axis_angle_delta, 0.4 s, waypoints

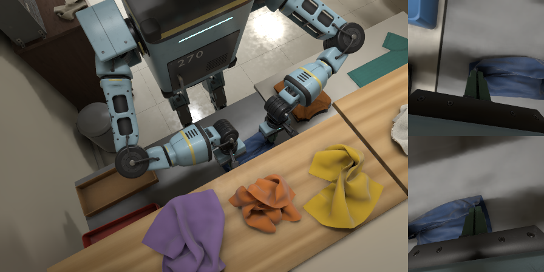R 411 -60 76, 35 0 -94, 0 -100 0, 2. L 385 142 65, 18 0 -98, -1 -100 0, 2. Base. Camera 610 -234 1045, -35 13 -93, 47 88 -6

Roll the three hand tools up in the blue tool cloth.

right position: -1.8 -0.1 0.1; rotation: -0.24 0.97 -0.04 1.4; gripper: 0.3
left position: -1.4 0.1 0.1; rotation: 0.05 -1.00 0.01 2.3; gripper: 0.3
base: 0.0 0.0 0.0
